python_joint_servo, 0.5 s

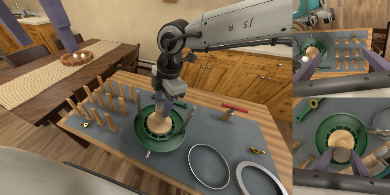R joints 124 2 -115 90 -54 70 -55, 409 39 192, 0 0 -100, -78 -63 0, 51. L joints -1 135 36 99 143 -107 33, 315 308 444, 0 0 -100, 0 100 0, 128. Torso joints 370. Base. Head 17 46. Camera 147 24 520, 67 21 -72, 29 -96 0
right.servo_j([2.159, 0.030, -2.008, 1.564, -0.937, 1.229, -0.965])
right.gripper.move(0.051)
left.servo_j([-0.020, 2.358, 0.631, 1.724, 2.489, -1.862, 0.575])
left.gripper.move(0.128)
torso.move(0.370)
base.move(0.000, 0.000, 0.000)
head.move(0.299, 0.800)

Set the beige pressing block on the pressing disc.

right.servo_j([2.141, 0.025, -2.022, 1.572, -0.955, 1.205, -0.955])
right.gripper.move(0.041)
